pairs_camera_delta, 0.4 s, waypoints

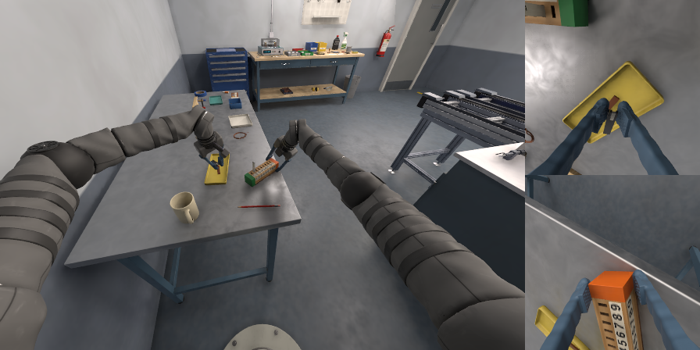R 57 -58 874, -31 44 84, 63 76 -16, 58. L -199 -48 780, 1 51 86, -77 56 -32, 12. Camera 583, 0 -73 -68

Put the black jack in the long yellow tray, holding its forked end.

R: position x=+0 y=+2 z=+2 rotation rx=+0.2 ry=+0.0 rz=+0.2 grip=-5 | L: position x=-19 y=+23 z=+18 rotation rx=+2.9 ry=+0.9 rz=+18.5 grip=-11
